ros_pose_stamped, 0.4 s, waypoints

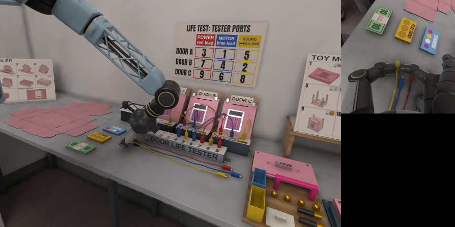R 402 531 26, -52 36 -77, 43 89 12, 5, tips 0 -17 156, 30 115 165, 0 12 159, -30 115 165. Base. Camera 375 -188 402, 27 90 -34, 96 -27 5
pose: {position: {x: 0.4021, y: 0.5305, z: 0.0259}, orientation: {x: -0.189, y: -0.923, z: -0.131, w: 0.310}}
gripper: {position: 0.0053}
thumb: {thumb_x: 0.0000, thumb_y: -0.0169, thumb_z: 0.1565}
index: {index_x: 0.0303, index_y: 0.1150, index_z: 0.1648}
middle: {middle_x: 0.0000, middle_y: 0.0117, middle_z: 0.1589}
ring: {ring_x: -0.0303, ring_y: 0.1147, ring_z: 0.1650}
base: {forward: 0.0000, left: 0.0000, turn_left: 0.000}

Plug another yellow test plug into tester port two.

pose: {position: {x: 0.4019, y: 0.5294, z: 0.0366}, orientation: {x: -0.189, y: -0.923, z: -0.130, w: 0.311}}
gripper: {position: 0.0000}
thumb: {thumb_x: 0.0000, thumb_y: -0.0097, thumb_z: 0.1539}
index: {index_x: 0.0303, index_y: 0.1020, index_z: 0.1733}
middle: {middle_x: 0.0000, middle_y: 0.0008, middle_z: 0.1544}
ring: {ring_x: -0.0303, ring_y: 0.1018, ring_z: 0.1735}
base: {forward: -0.0001, left: 0.0001, turn_left: 0.000}
